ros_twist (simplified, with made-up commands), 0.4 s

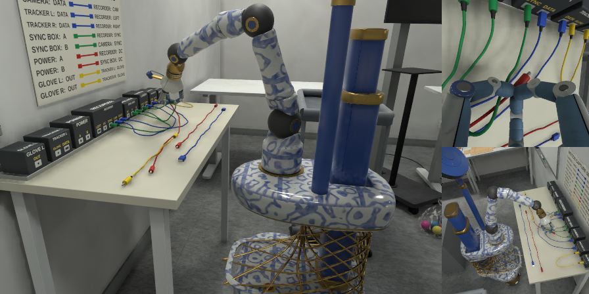R 536 -177 871, 35 -47 -81, -45 -84 29, 1, tips 0 -10 133, 5 3 130, -8 6 133. Base. Camera 74 1070 1156, 18 -92 -35, -98 -19 1

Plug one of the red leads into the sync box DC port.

twist: {linear: {x: 0.037, y: 0.075, z: 0.002}, angular: {x: -0.03, y: -0.06, z: 0.69}}
gripper: {position: 0.000}
thumb: {thumb_x: 0.000, thumb_y: 0.002, thumb_z: -0.003}
index: {index_x: -0.003, index_y: -0.001, index_z: -0.002}
middle: {middle_x: 0.003, middle_y: -0.002, middle_z: -0.002}
cmd_vel: {linear: {x: 0.000, y: 0.000}, angular: {z: 0.000}}
